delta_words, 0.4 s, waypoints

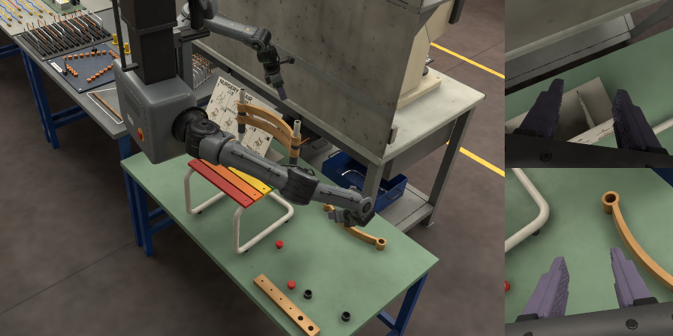R 370 1431 1378, -22 71 67, 96 3 28, 47. L 172 1269 1950, 37 93 4, 14 -1 -99, 55. Base. Camera 1593, 2 66 75, 100 -3 0

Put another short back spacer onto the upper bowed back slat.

R left 47 down 75 near 138 tipaway 1 cw 8 L right 0 B500500500
